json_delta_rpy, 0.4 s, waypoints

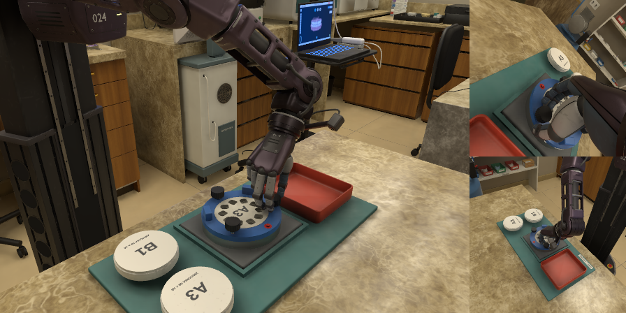R 548 -139 64, 0 1 -100, -22 -97 -1, 34, tips 13 16 104, 20 62 105, 5 62 105, -8 34 56, -18 33 50. Base. Camera 699 -678 427, -34 82 -45, 92 39 0

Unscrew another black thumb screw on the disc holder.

{"arm": {"position": {"x": 0.9, "y": -1.0, "z": 0.5}, "grip": 0.12, "thumb": {"thumb_x": 0.0, "thumb_y": 12.0, "thumb_z": 0.0}, "index": {"index_x": 0.0, "index_y": -13.0, "index_z": 0.0}, "middle": {"middle_x": 0.0, "middle_y": -12.0, "middle_z": 0.0}, "ring": {"ring_x": -0.1, "ring_y": 0.1, "ring_z": -0.7}, "little": {"little_x": 0.2, "little_y": -0.1, "little_z": 0.0}}, "base": {"forward": 0.0, "left": -0.1, "turn_left": 0.0}}
